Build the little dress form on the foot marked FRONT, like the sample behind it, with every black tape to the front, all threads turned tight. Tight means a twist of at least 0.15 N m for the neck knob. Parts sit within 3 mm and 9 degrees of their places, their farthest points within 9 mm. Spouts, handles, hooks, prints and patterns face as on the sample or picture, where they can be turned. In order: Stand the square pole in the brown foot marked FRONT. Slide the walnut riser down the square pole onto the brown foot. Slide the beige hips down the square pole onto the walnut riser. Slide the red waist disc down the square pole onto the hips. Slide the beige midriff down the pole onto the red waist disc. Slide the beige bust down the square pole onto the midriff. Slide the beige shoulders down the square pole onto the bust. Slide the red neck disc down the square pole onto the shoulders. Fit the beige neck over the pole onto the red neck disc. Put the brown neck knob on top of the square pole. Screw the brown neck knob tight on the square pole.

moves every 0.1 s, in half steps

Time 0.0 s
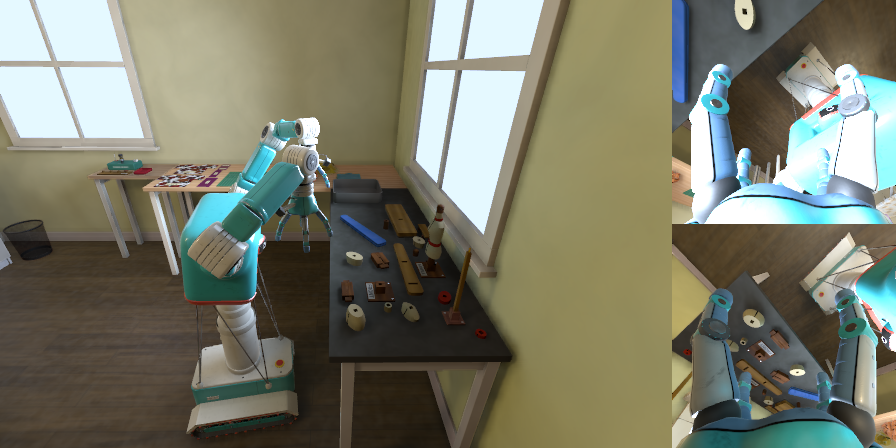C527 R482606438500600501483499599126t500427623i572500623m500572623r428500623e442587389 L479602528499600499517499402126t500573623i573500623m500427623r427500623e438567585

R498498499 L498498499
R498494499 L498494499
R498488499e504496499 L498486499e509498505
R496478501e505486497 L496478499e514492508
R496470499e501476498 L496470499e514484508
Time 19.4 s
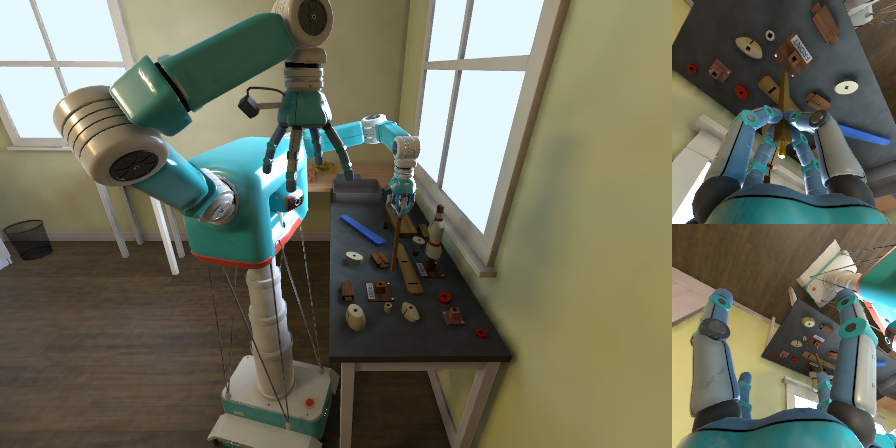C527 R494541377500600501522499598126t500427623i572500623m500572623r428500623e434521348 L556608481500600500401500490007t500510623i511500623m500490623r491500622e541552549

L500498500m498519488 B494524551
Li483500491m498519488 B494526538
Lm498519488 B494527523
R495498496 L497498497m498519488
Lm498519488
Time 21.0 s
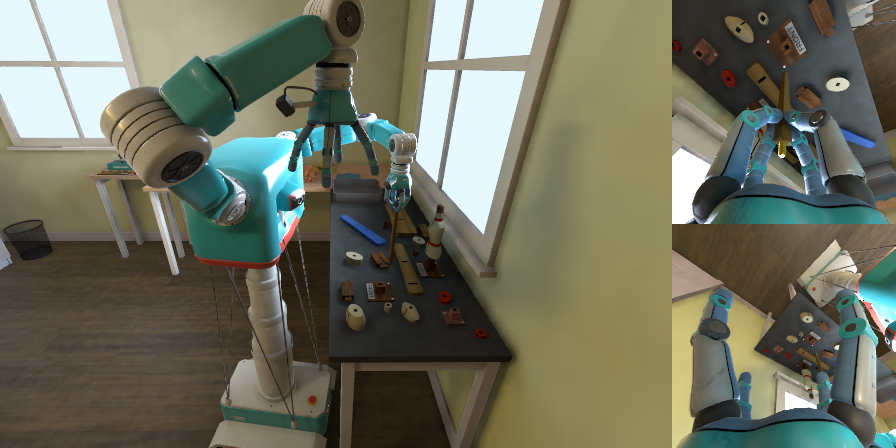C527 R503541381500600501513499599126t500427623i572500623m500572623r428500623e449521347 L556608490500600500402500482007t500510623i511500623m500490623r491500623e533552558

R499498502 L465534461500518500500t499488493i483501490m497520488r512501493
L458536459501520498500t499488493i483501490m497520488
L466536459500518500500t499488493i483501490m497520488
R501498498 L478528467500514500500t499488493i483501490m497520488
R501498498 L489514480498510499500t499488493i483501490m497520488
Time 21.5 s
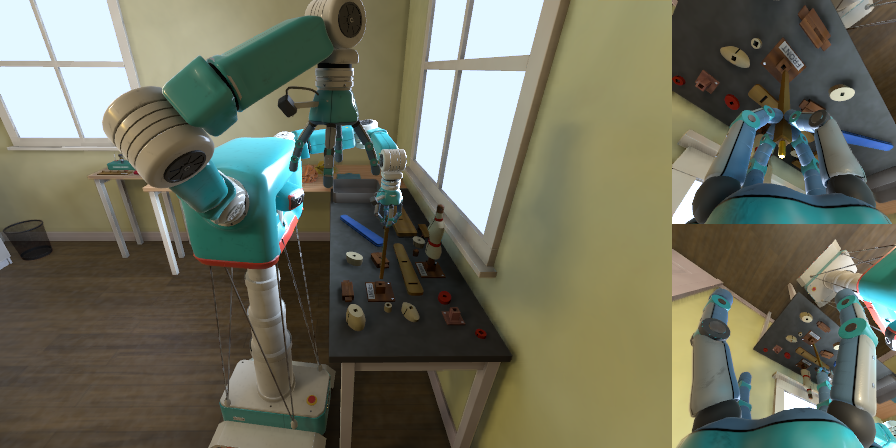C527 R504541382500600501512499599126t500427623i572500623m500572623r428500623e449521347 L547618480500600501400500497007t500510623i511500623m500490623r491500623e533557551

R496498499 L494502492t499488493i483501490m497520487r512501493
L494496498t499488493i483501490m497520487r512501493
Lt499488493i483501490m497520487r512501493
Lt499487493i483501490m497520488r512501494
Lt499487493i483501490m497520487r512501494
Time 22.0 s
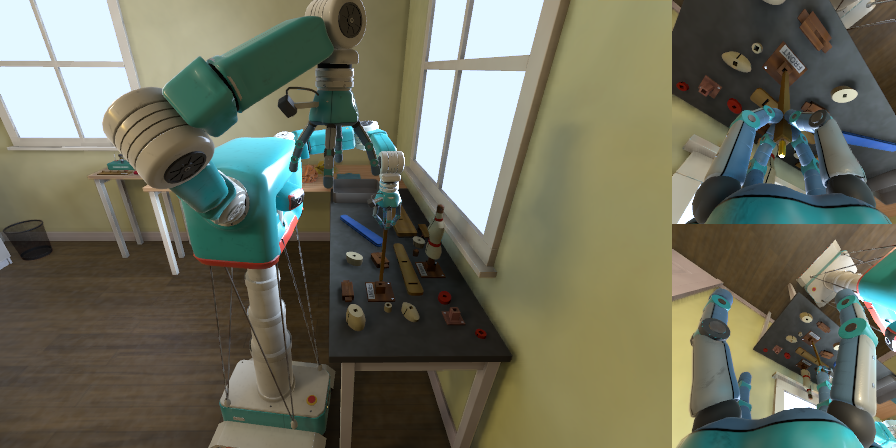C527 R503541381500600501512499599126t500427623i572500623m500572623r428500623e449521347 L546619479500600500400500499007t500510623i511500623m500490623r491500623e533558550

Lt499487493i483501490m497520487r512501494
Lt499487493i483501490m497520487r512501493
R496496501 Lt499487492i483501490m497520487r512501493
Lt499487492i483501490m497520487r512501493
L498498499t499487492i483501490m497520487r512501493
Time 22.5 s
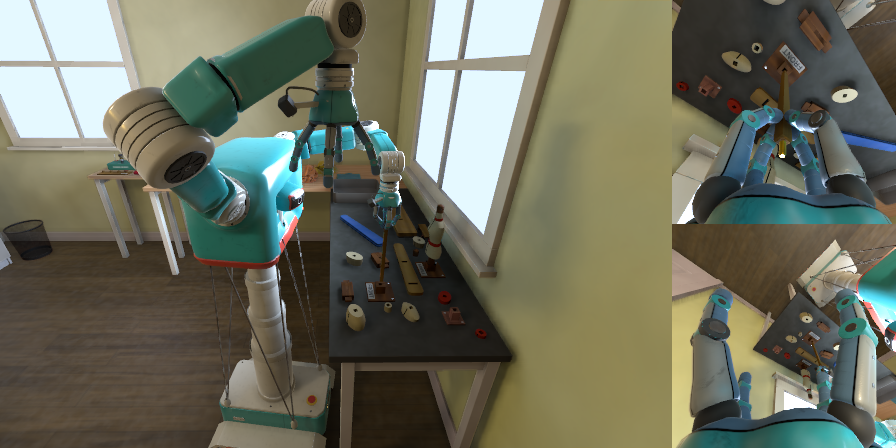C527 R503541382500600501512499599126t500427623i572500623m500572623r428500623e449521347 L546619479500600500400500499007t500510623i511500623m500490623r491500623e533558550

L496506499t499487492i483501490m497520487r512501493
L492514498498500499500t499487492i483501490m497520487r512501493
L494516500t499487492i483501490m497520487r512501493
L498514501t499487492i483501490m497520487r512501493
L498514501t499487492i483501490m497520487r512501493
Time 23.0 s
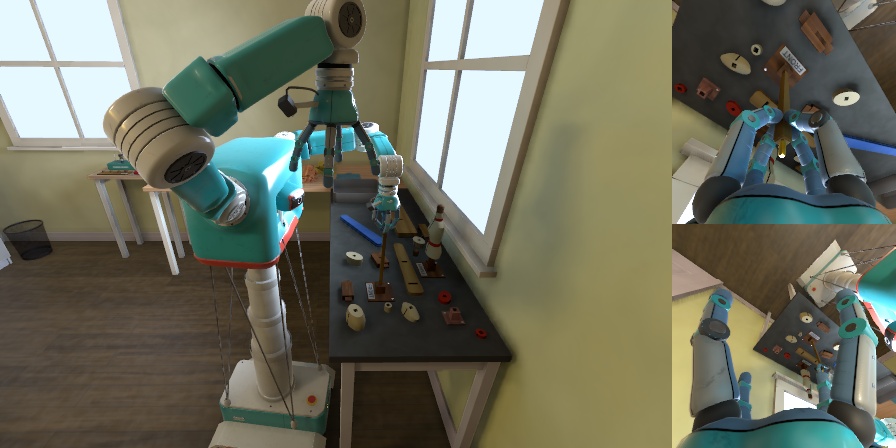C527 R503541382500600501512499599126t500427623i572500623m500572623r428500623e449521347 L545622479500600499400500499006t500510623i511500623m500490623r491500623e533560550

L498514499t499487492i483501490m497520487r512501493
L498510499t499487492i483501490m497520487r512501493
Lt499487492i483501490m497520487r512501493
Lt499487493i483501490m497520487r512501493
Lt499487492i484501490m497520486r512501493
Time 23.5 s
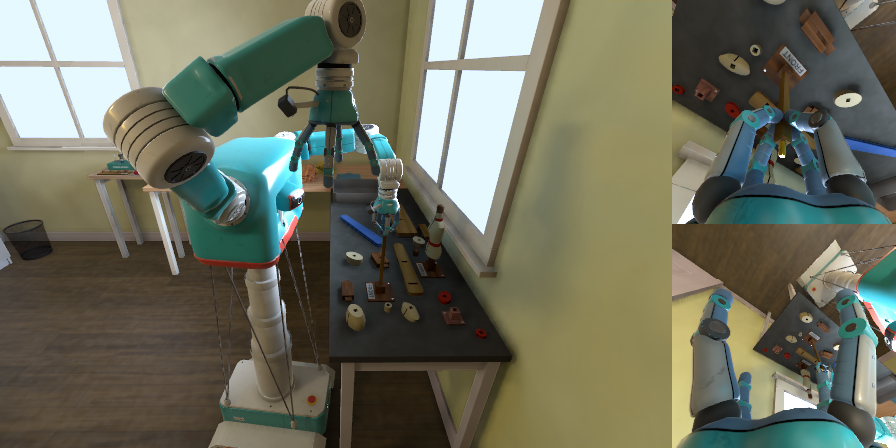C527 R503541382500600501512499599126t500427623i572500623m500572623r428500623e449521347 L545625479501600499400500499006t500510623i511500623m500490623r491500623e533561550

Lt499487492i484501490m497520487r512501493
Lt499487492i484501490m497520487r512501493
Lt499487492i484501490m497520487r512501493
Lt499487493i484501491m497520487r512501493
Lt499486491i481501488m496523484r515501491
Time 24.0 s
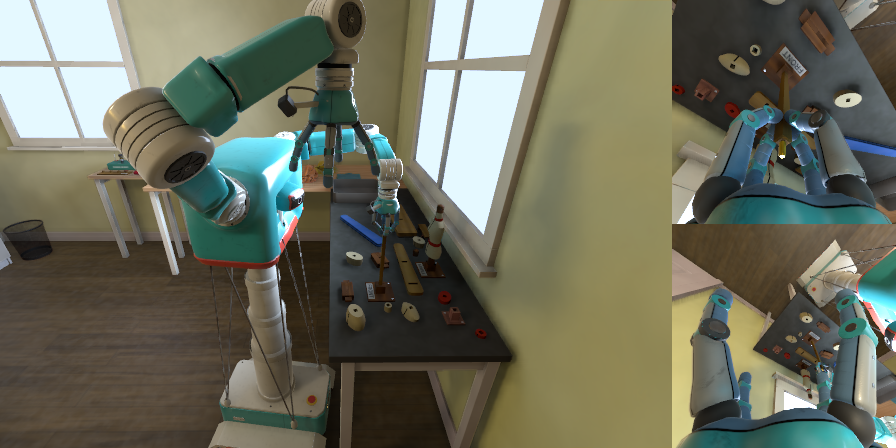C527 R503541382500600501512499599126t500427623i572500623m500572623r428500623e449521347 L545625479500600499400500499006t500510623i511500623m500490623r491500623e533561550

L498508501t499479485i471501479m497531475r524501483
L498520499t499476481i468501473m497535469r528501478
L498526499t499474480i466501471m497536466r530501475
L500526500t499472477i463501466m498539461r533501471
R500498500 L499516502t499470474i461501461m498541455r536501466
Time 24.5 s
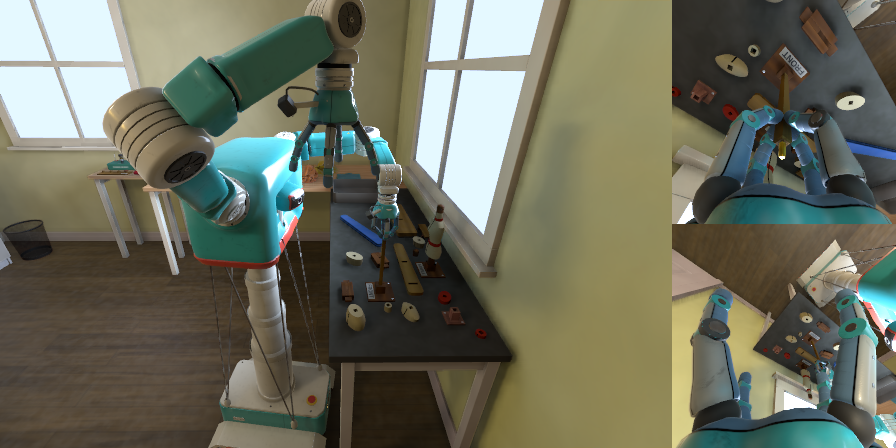C527 R503541382500600501512499599126t500427623i572500623m500572623r428500623e449521347 L545630479500600499400500499005t500509622i510500622m500490622r491500622e534564550

Lt499469472i460501458m498541452r537501463
Lt499469472m498541453
Lt499469472m498541453
Lt499469472i461500459m498541453
Lt499470472m498541453
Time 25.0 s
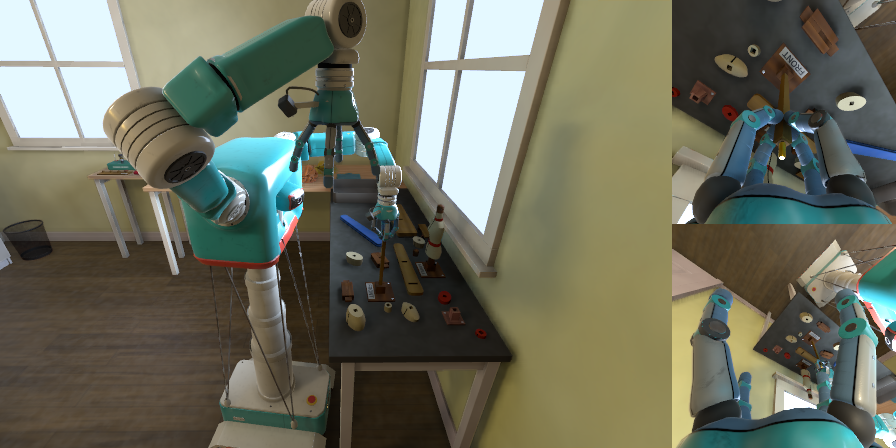C527 R503541382500600501512499599126t500427623i572500623m500572623r428500623e449521347 L545630479501600499400501499005t500509622i510500622m500491622r492500622e534564550

Lt499470472m498541453
Lt499470472m498541453
Lt499474479i465500469m499537464r532500473
Lt500489494i484500491m499517490r514500492
L498500499t500501500i501500500m500499500r499500500
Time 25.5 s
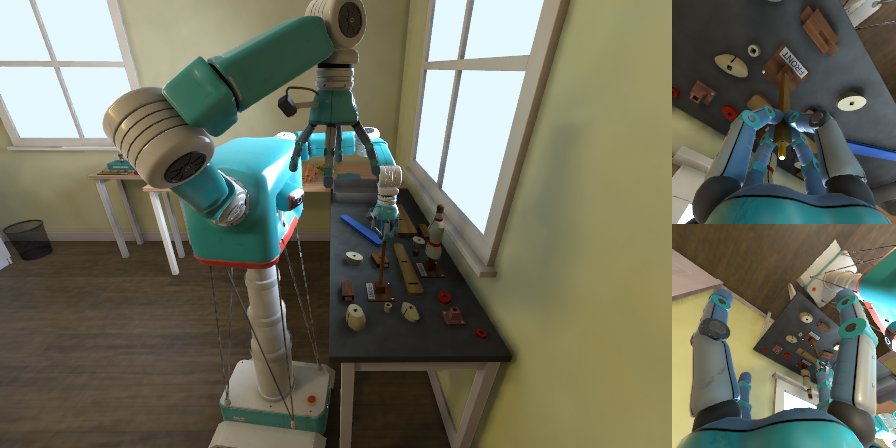C527 R503541382500600501512499599126t500427623i572500623m500572623r428500623e449521347 L545630479501600499400501499006t500509622i510500622m500490622r491500622e534564550

Lt500502500i502500500m500498500r498500500
Lt500503500i502500500m500497500r497500500
Lt500503500i503500500m500497500r497500500
Lt500507500i506500500m500493500r492500500
hold
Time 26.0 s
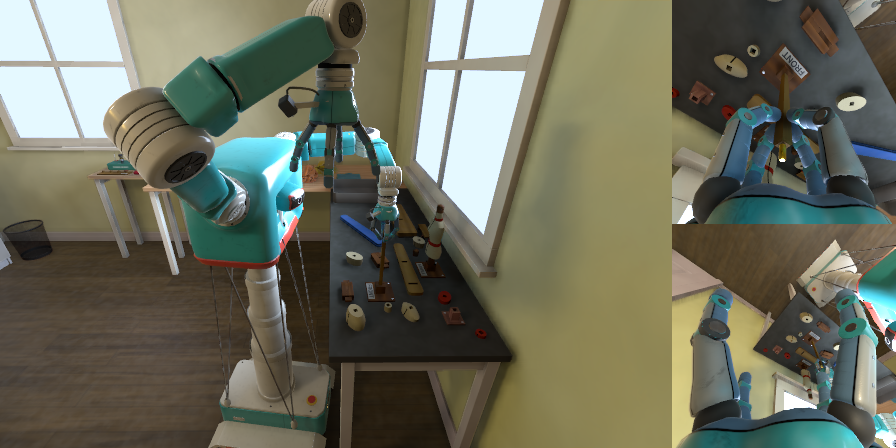C527 R503541382500600501512499599126t500427623i572500623m500572623r428500623e449521347 L545630479500600499400500499016t500514622i515500623m500486623r487500622e534564550

hold
Lt500502501r497500501
hold
L499494502t500504500i505500500m500496500r496500500
L498470501t500512500i513500500m500488500r488500500
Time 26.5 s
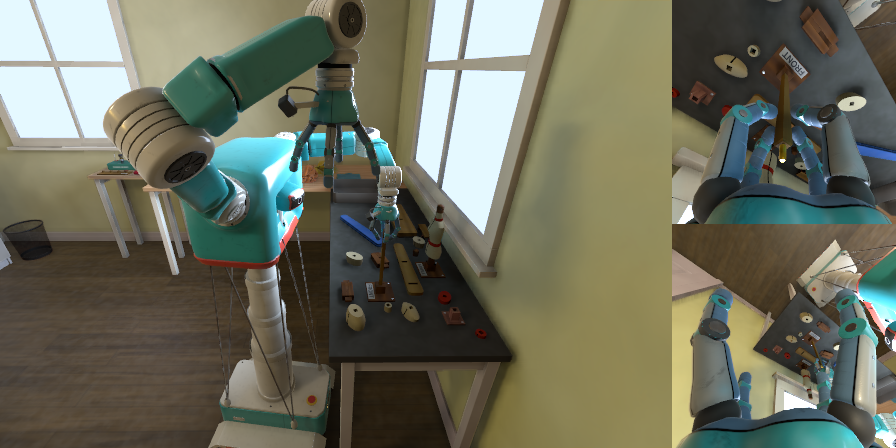C527 R503541382500600501512499599126t500427623i572500623m500572623r428500623e449521347 L545630479500600499400500499026t500520623i519500623m500480623r480500623e534564550

L498440501t500520500i520500500m500480500r480500500
L500416508500498500500
L501408519501496498500i511500500
L506434552501490496500m500495500
L511470586502484494500
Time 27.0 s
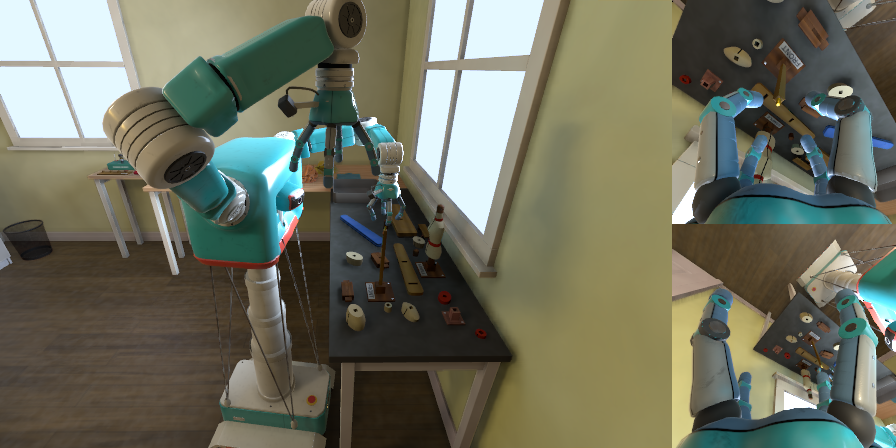C527 R503541381500600501512499599126t500427623i572500623m500572623r428500623e449521347 L546613482502600499400502497064t500539623i538500623m500462623r462500623e532554556

L514496604500482492500e477486593
L515504606501482490500
L514512604501480490500
L513522601500480492500
L513532599500480492500
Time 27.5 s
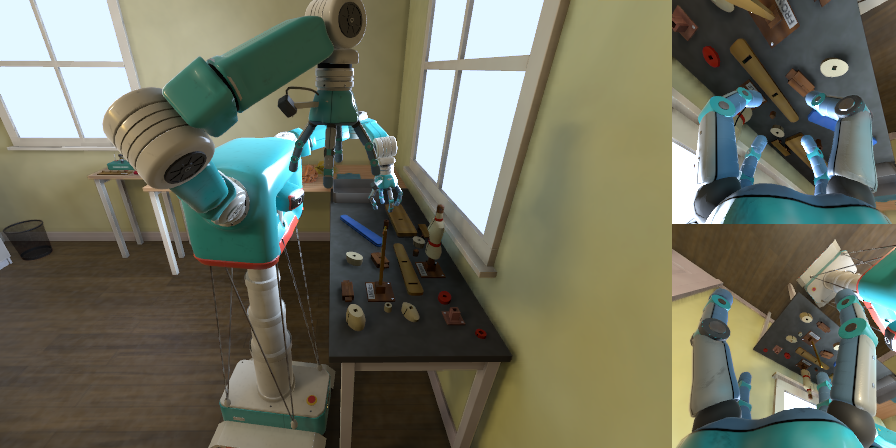C527 R503541381500600501512499599126t500427623i572500623m500572623r428500623e449521347 L550615512510599501403510478066t500540623i539500623m500461623r460500623e524553581

L514538598498480491500
L513544593498480491500
L513548591498482491500
L514550589498482491500
L511552591498482491500e454512551
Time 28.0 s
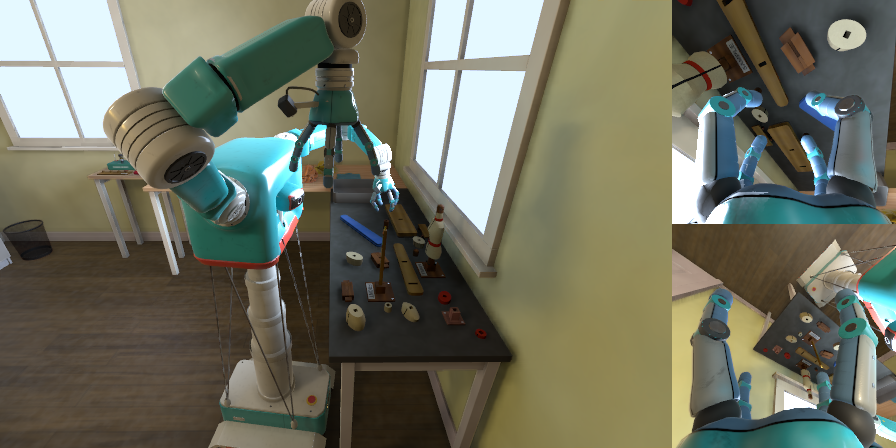C527 R503541382500600501512499599126t500427623i572500623m500572623r428500623e449521347 L555627537518598501410517461066t500540623i539500623m500461623r460500623e513558599

L511552591498482491500
L512552589498482491500
L514552589498480491500
L513552591496480491500
L511552591497482489500
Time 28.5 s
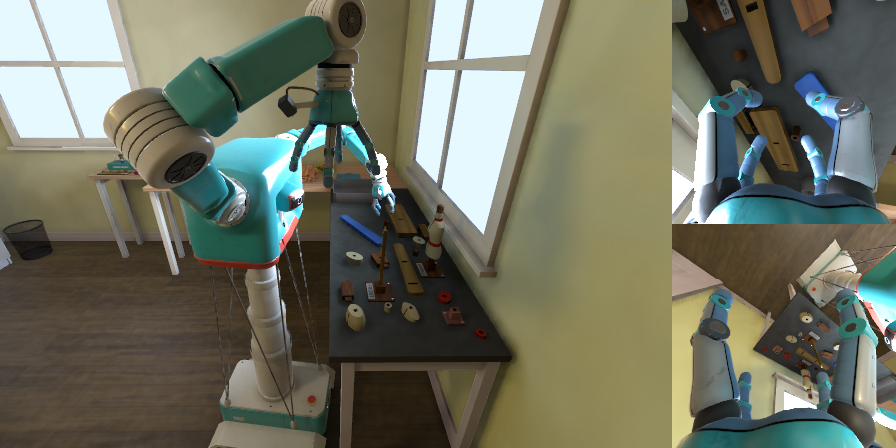C527 R503541382500600501512499599126t500427623i572500623m500572623r428500623e449521347 L558642561525597503420523445066t500540623i539500623m500461623r460500623e501562610

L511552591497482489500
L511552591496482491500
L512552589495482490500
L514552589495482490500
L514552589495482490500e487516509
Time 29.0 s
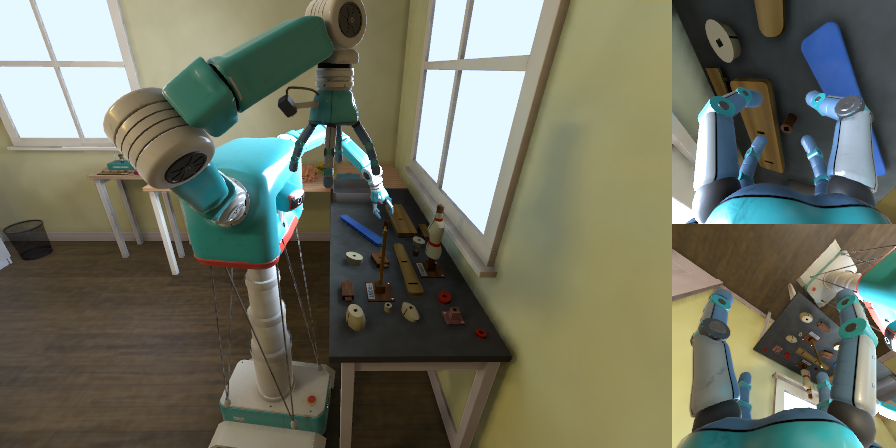C527 R503541382500600501512499599126t500427623i572500623m500572623r428500623e449521347 L562657586534594504432527432066t500540623i539500623m500461623r460500623e493567615

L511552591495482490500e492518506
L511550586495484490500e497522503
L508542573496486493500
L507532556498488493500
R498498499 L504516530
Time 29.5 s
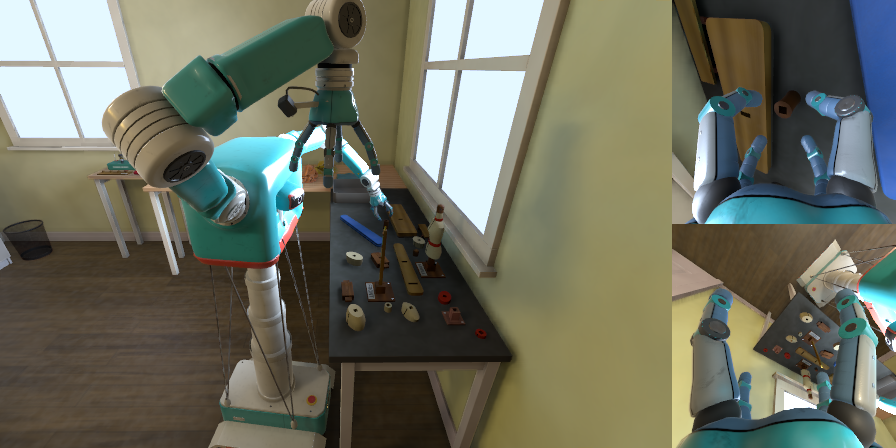C527 R503541382500600501512499599126t500427623i572500623m500572623r428500623e449521347 L565669606540592506445529422066t500540623i539500623m500461623r460500623e492572616

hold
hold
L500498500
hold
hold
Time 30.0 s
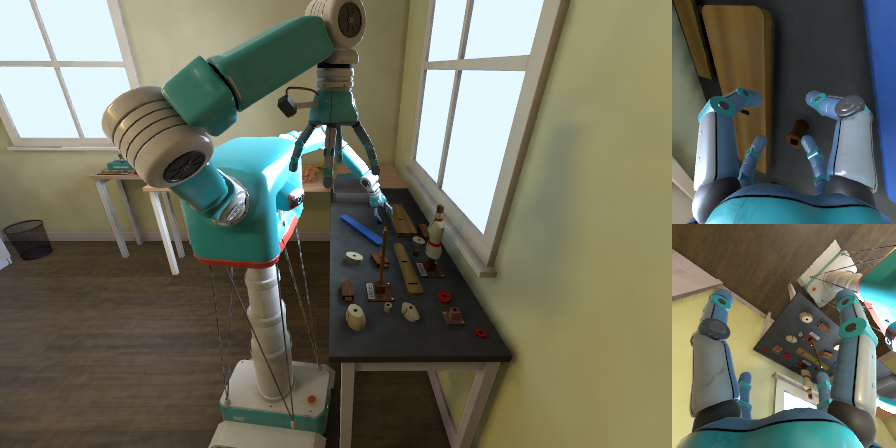C527 R503541382500600501512499599126t500427623i572500623m500572623r428500623e449521347 L566670608540591506446529421066t500540623i539500623m500461623r460500623e492572616

hold
L499496510510498515500
L498496522524496532500
L500498529535496543500
L499498533540496549500
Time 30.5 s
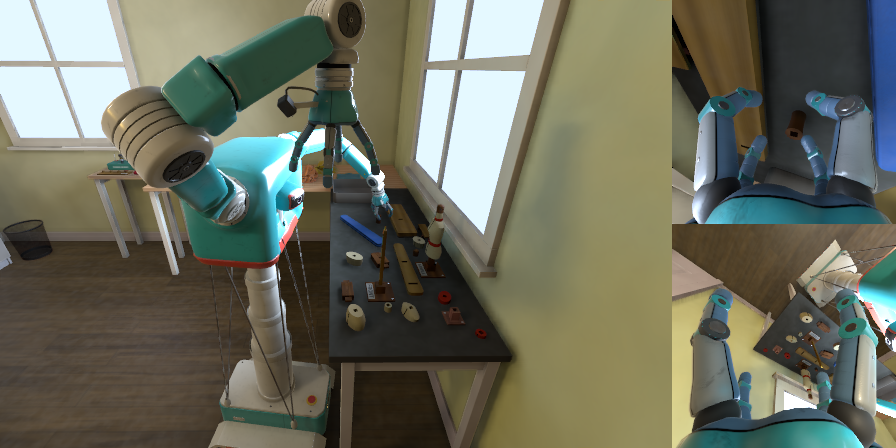C527 R503541382500600501512499599126t500427623i572500623m500572623r428500623e449521347 L565670612522595521441530425066t500540623i539500623m500461623r460500623e498574612

L498496529535496545500
L498494520527496535500
L497496512515498519500
hold
hold
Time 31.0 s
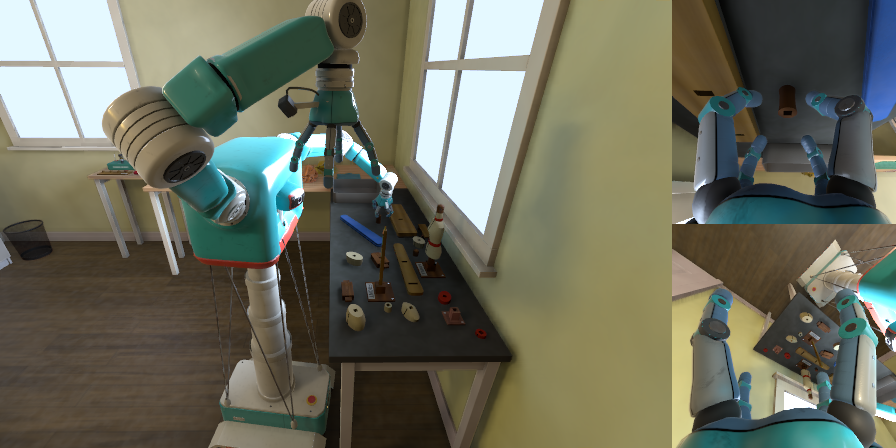C527 R503541381500600501512499599126t500427623i572500623m500572623r428500623e449521347 L564670617496591540435529429066t500540623i539500623m500461623r460500623e508578604

hold
hold
hold
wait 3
L499498502
L499500502
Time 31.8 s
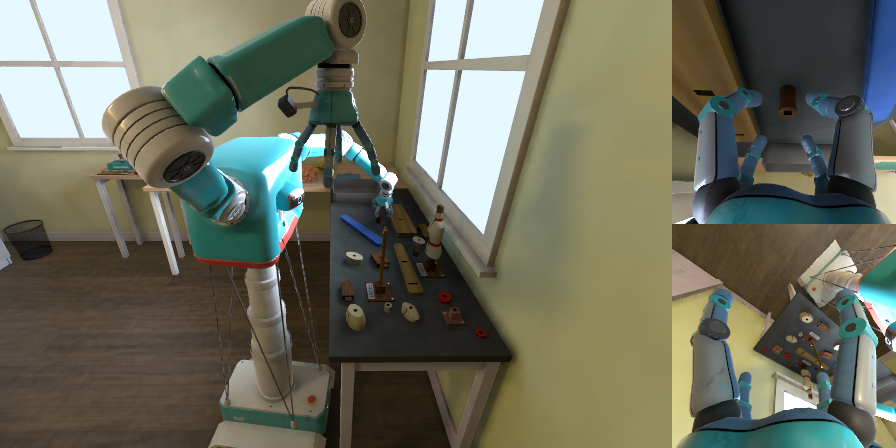C527 R503541382500600501512499599126t500427623i572500623m500572623r428500623e449521347 L564670618497591540435529429066t500540623i539500623m500461623r460500623e508578604

hold
hold
hold
L490522512
L486546521
L489558518
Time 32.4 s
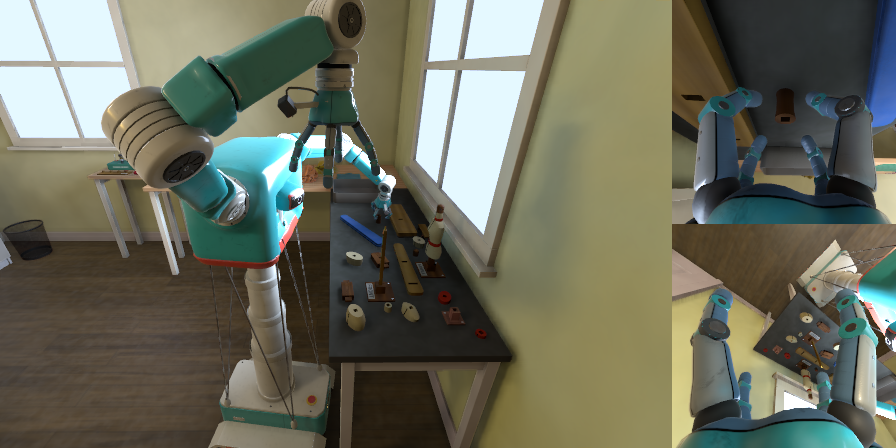C527 R503541381500600501512499599126t500427623i572500623m500572623r428500623e449521347 L563675620497591540435529429066t500540623i539500623m500461623r460500623e508581604

L496552505500502500500
L498530499
L498508499
hold
hold
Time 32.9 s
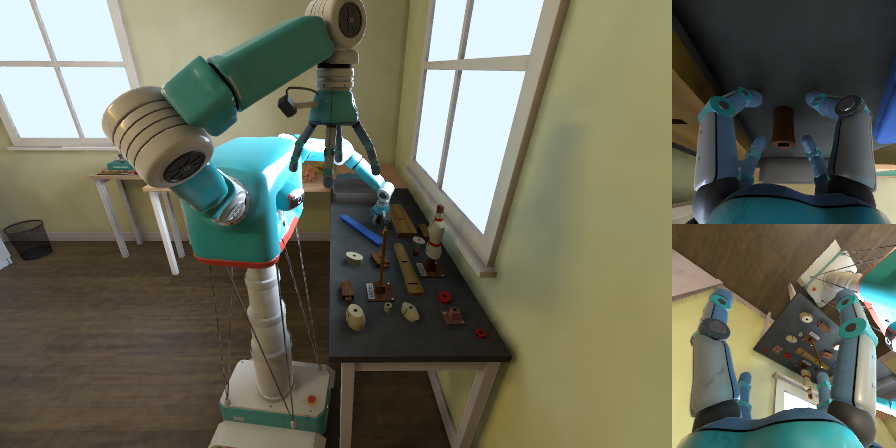C527 R503541382500600501512499599126t500427623i572500623m500572623r428500623e449521347 L563683621497591540435529430066t500540623i539500623m500461623r460500623e509587602

hold
hold
hold
hold
L500496500
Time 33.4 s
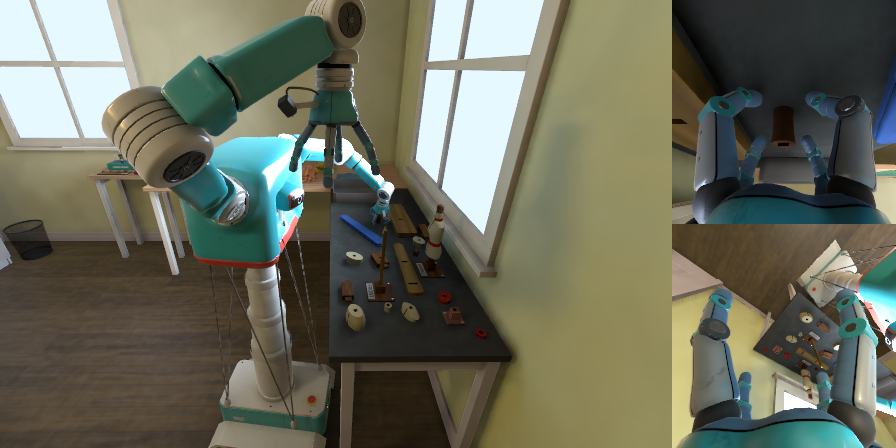C527 R503541382500600501512499599126t500427623i572500623m500572623r428500623e449521347 L563683621497591540435529430066t500540623i539500623m500461623r460500623e509586602

hold
hold
hold
Lm500507501r508500501
hold
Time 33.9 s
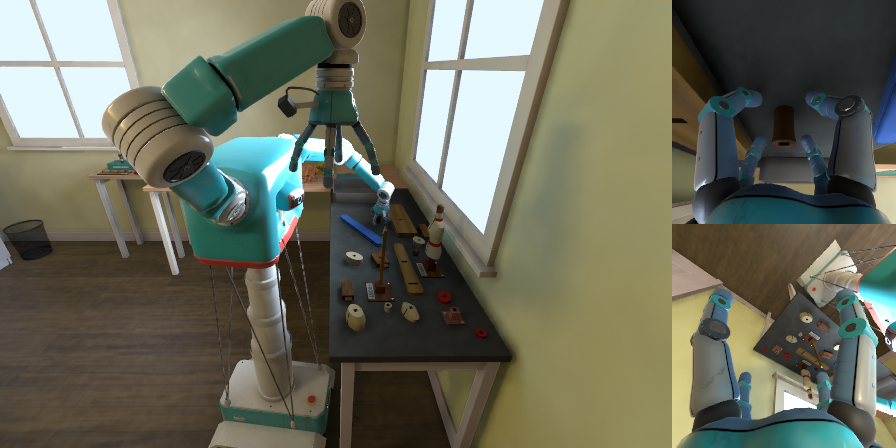C527 R503541382500600501512499599126t500427623i572500623m500572623r428500623e449521347 L563682621497591540435529430063t500540623i539500623m500463623r463500624e509586602

Lm500508501r508500501
Lm500509500r509500500
Lm500509500r510500499
Lm500509499r509500499
Lm500510499r509500499
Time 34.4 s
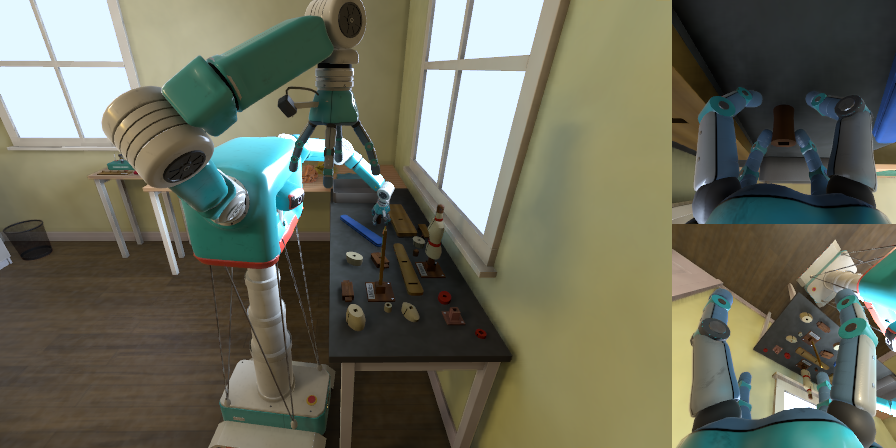C527 R503541382500600501512499599126t500427623i572500623m500572623r428500623e449521347 L563682620497591540435529430054t500540623i539500623m500473624r473500624e509586602

Lm500510498r510500498
Lr510500498
hold
hold
L498472499
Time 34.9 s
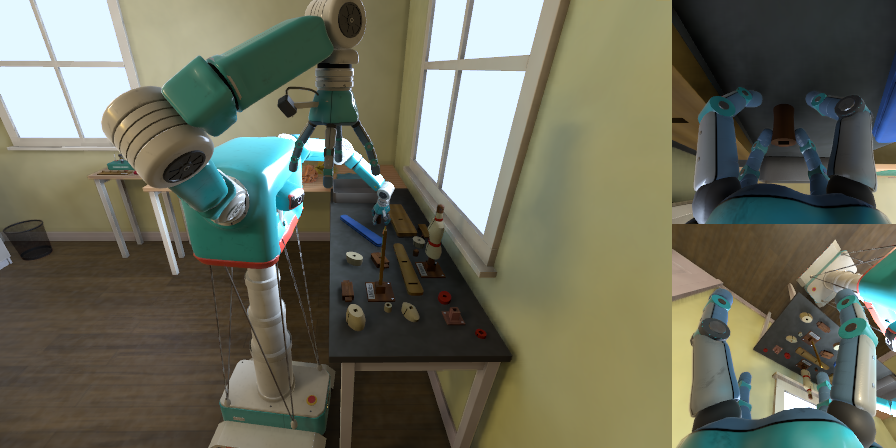C527 R503541382500600501512499599126t500427623i572500623m500572623r428500623e449521347 L563682620497591540435529430053t500540623i539500623m500473625r474500625e509586602

L498444493500502500500
L494428469498510501500
L488430440495520503500
L484436418493528504500
L482444410493532504500
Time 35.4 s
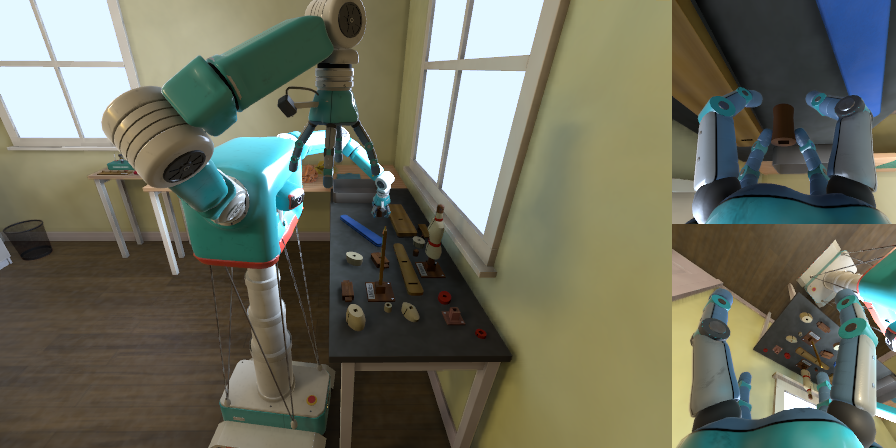C527 R503541382500600501512499599126t500427623i572500623m500572623r428500623e449521347 L560665606501593537423525441053t500540623i539500623m500473625r474500625e505573607

Re499500502 L483446408493532502500e495458505
L483448406493532502500
L481448405493532504500
L481448405493532502500
L483448408494532500500
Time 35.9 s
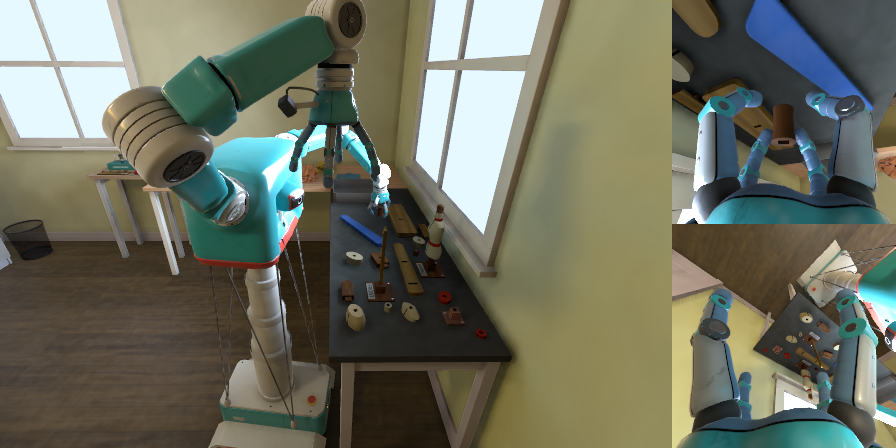C527 R503541382500600501512499599126t500427623i572500623m500572623r428500623e449521347 L556652581510595529409520465053t500540623i539500623m500473625r474500625e504565608

L483448406496534501500
L481446405496534501500
L481448405496534501500
L483448406496532499500
L483448406498532499500e530478467
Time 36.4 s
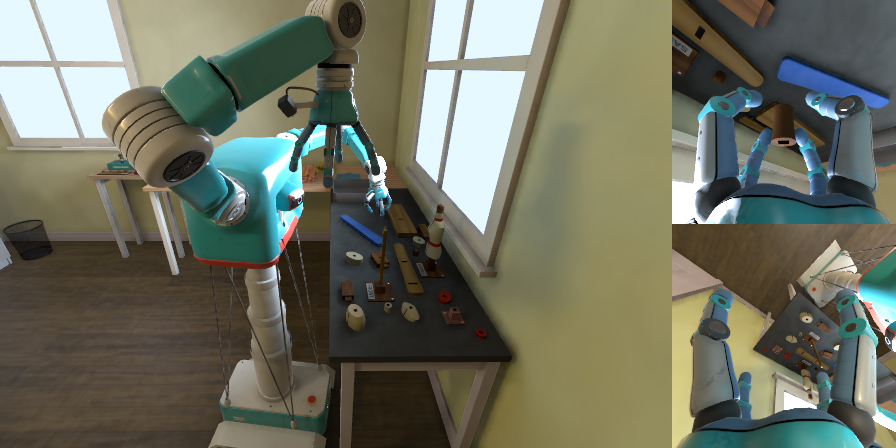C527 R503541382500600501512499599126t500427623i572500623m500572623r428500623e449521347 L552639558518596522402520491053t500540623i539500623m500473625r474500625e509560603

L483448406499534498500
L481448405499534498500
L481448407499532498500
L481448407499532498500
L481448405499534496500
